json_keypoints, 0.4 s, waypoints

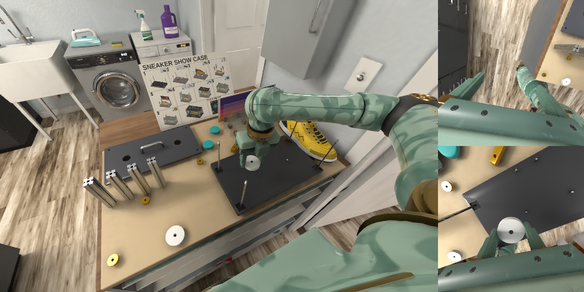R 376 -274 984, -1 1 -100, -20 -98 -1, 52. L 376 419 1190, 0 -1 -100, 0 -100 1, 110. Base. Head -26 47. Camera 125 -35 1412, 61 -30 -73, -43 -90 0
{"right": {"points": [376.9, -274.7, 1103.8, 383.3, -238.4, 984.1, 369.1, -308.8, 983.5]}, "left": {"points": [376.1, 420.5, 1309.5, 376.1, 354.4, 1190.1, 376.0, 484.4, 1188.9]}, "base": [0.0, 0.0, 0.000], "head": [-0.449, 0.822]}

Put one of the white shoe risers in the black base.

{"right": {"points": [372.0, -316.4, 1057.8, 377.5, -285.4, 937.9, 365.3, -346.1, 937.6]}, "left": {"points": [375.8, 419.6, 1308.9, 375.7, 354.5, 1189.0, 375.7, 484.5, 1188.9]}, "base": [0.2, 0.3, 0.000], "head": [-0.448, 0.822]}
